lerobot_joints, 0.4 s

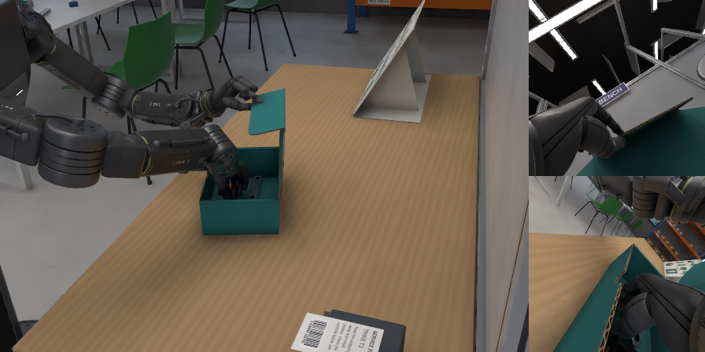R joints 75 21 -99 71 111 -39 -53, 556 11 16, 7 5 -100, 7 100 5, 16, tips 12 25 104, 18 54 106, 4 54 105, -10 54 102, -23 56 92. L joints 31 28 -43 95 -101 -19 142, 628 57 217, 84 -49 -22, -21 7 -97, 0, tips 11 -33 103, 14 -44 106, 5 -38 53, -8 -36 47, -18 -35 43. Torso joints 682. Base. Camera 686 -1084 664, -4 88 -48, 100 2 -4
{"right_j1.pos": 75.4, "right_j2.pos": 21.1, "right_j3.pos": -99.5, "right_j4.pos": 70.6, "right_j5.pos": 111.1, "right_j6.pos": -39.1, "right_j7.pos": -52.8, "right_grip.pos": 20, "right_thumb_x.pos": 12.3, "right_thumb_y.pos": 24.8, "right_thumb_z.pos": 104.0, "right_index_x.pos": 17.5, "right_index_y.pos": 53.9, "right_index_z.pos": 105.8, "right_middle_x.pos": 3.6, "right_middle_y.pos": 53.8, "right_middle_z.pos": 105.0, "right_ring_x.pos": -10.2, "right_ring_y.pos": 54.4, "right_ring_z.pos": 102.0, "right_little_x.pos": -23.1, "right_little_y.pos": 56.1, "right_little_z.pos": 91.9, "left_j1.pos": 31.0, "left_j2.pos": 27.9, "left_j3.pos": -43.1, "left_j4.pos": 95.3, "left_j5.pos": -101.5, "left_j6.pos": -18.7, "left_j7.pos": 141.7, "left_grip.pos": 0, "left_thumb_x.pos": 10.7, "left_thumb_y.pos": -33.1, "left_thumb_z.pos": 103.4, "left_index_x.pos": 14.1, "left_index_y.pos": -44.1, "left_index_z.pos": 105.5, "left_middle_x.pos": 5.0, "left_middle_y.pos": -37.6, "left_middle_z.pos": 52.9, "left_ring_x.pos": -8.2, "left_ring_y.pos": -36.3, "left_ring_z.pos": 47.0, "left_little_x.pos": -18.4, "left_little_y.pos": -35.0, "left_little_z.pos": 42.9, "t1.pos": 682.3, "forward.pos": 0.0, "left.pos": 0.0, "turn_left.pos": 0.0}

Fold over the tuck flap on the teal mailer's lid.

{"right_j1.pos": 78.7, "right_j2.pos": 23.2, "right_j3.pos": -99.3, "right_j4.pos": 75.4, "right_j5.pos": 110.1, "right_j6.pos": -40.4, "right_j7.pos": -48.5, "right_grip.pos": 25, "right_thumb_x.pos": 14.9, "right_thumb_y.pos": 22.2, "right_thumb_z.pos": 105.6, "right_index_x.pos": 17.5, "right_index_y.pos": 54.2, "right_index_z.pos": 105.0, "right_middle_x.pos": 3.6, "right_middle_y.pos": 53.1, "right_middle_z.pos": 105.2, "right_ring_x.pos": -10.2, "right_ring_y.pos": 54.3, "right_ring_z.pos": 102.0, "right_little_x.pos": -23.1, "right_little_y.pos": 56.8, "right_little_z.pos": 91.8, "left_j1.pos": 25.3, "left_j2.pos": 25.9, "left_j3.pos": -36.3, "left_j4.pos": 101.8, "left_j5.pos": -90.7, "left_j6.pos": -12.7, "left_j7.pos": 126.4, "left_grip.pos": 0, "left_thumb_x.pos": 10.7, "left_thumb_y.pos": -31.8, "left_thumb_z.pos": 103.4, "left_index_x.pos": 14.0, "left_index_y.pos": -45.4, "left_index_z.pos": 105.6, "left_middle_x.pos": 5.0, "left_middle_y.pos": -37.6, "left_middle_z.pos": 52.8, "left_ring_x.pos": -8.3, "left_ring_y.pos": -36.5, "left_ring_z.pos": 47.0, "left_little_x.pos": -18.1, "left_little_y.pos": -35.0, "left_little_z.pos": 42.8, "t1.pos": 681.9, "forward.pos": 0.1, "left.pos": 0.0, "turn_left.pos": 0.0}
